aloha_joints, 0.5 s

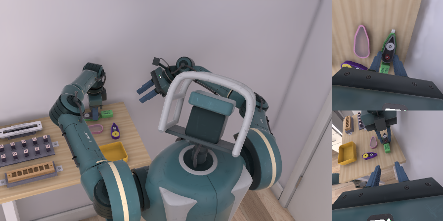R joints 71 32 -65 74 -72 64 -52, 580 -53 94, 10 76 -64, 99 -12 0, 40. L joints 100 11 -123 52 -62 72 116, 606 128 22, 0 -1 -100, 99 -14 0, 32. Torso joints 294. Base. Camera -605 432 1260, 64 -32 -69, -37 -93 9
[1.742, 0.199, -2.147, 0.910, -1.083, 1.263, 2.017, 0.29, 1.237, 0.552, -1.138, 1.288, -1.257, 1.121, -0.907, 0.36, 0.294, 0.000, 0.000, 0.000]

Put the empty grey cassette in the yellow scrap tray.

[1.906, 0.306, -2.165, 1.222, -1.078, 1.248, 2.161, 0.25, 1.237, 0.552, -1.138, 1.288, -1.258, 1.120, -0.907, 0.36, 0.294, 0.000, 0.000, 0.000]
